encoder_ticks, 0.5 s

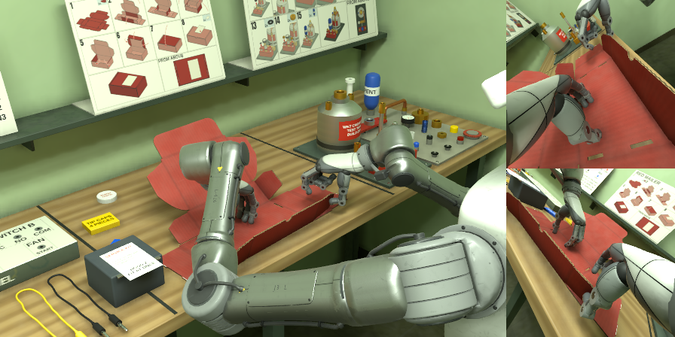R joints 29 38 -26 131 30 -76 30, 614 -150 844, 30 16 -94, 83 45 34, 28, tips 15 20 122, 17 82 123, 7 47 81, -11 43 71. L joints 58 27 -33 88 75 -84 -26, 696 47 818, 1 1 -100, -18 98 1, 57, tips 13 -15 134, 24 -89 134, 6 -87 134, -11 -89 131. Torso joints 562. Base. Camera -261 893 1573, 66 -62 -43, -69 -72 -2
2379,2477,1749,3535,2385,1184,2387,28,15,20,122,17,82,123,7,47,81,-11,43,71,2706,2360,1678,3044,2899,1091,1752,57,13,-15,134,24,-89,134,6,-87,134,-11,-89,131,562,0,0,2048

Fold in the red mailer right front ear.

2511,2537,1747,3362,2832,1335,2024,28,15,20,122,17,81,123,7,47,81,-10,43,71,2701,2356,1666,3036,2892,1090,1747,55,13,-17,134,24,-87,136,6,-87,135,-11,-89,131,561,0,0,2048
